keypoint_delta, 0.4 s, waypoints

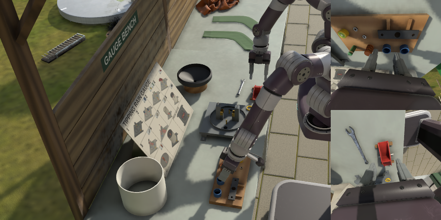R 312 1185 1608, -7 96 -26, 96 0 -28, 56. L 96 1196 1043, -29 94 17, -48 1 -88, 44. Base. Camera 1274, -7 64 77, 99 11 0

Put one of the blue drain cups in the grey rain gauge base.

R500500500 L486545506499499498499500498 B500500500
